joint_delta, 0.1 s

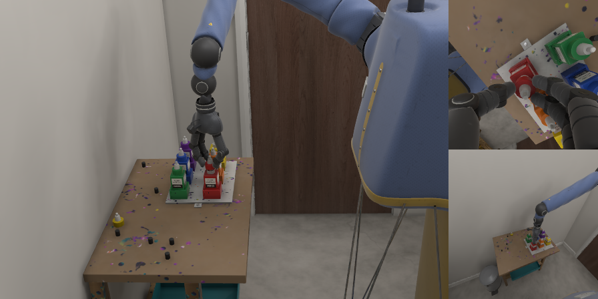R joints 120 31 -129 126 -58 9 -144, 613 -147 137, -1 1 -100, 79 -61 -1, 24, tips 0 -23 176, 15 23 178, -15 23 178. Torso joints 723. Base. Camera 413 1325 946, 9 -88 -46, -100 -7 -6

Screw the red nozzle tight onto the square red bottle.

R495499501500497494498485t500516494i500487496m500488496 T501 B500500500
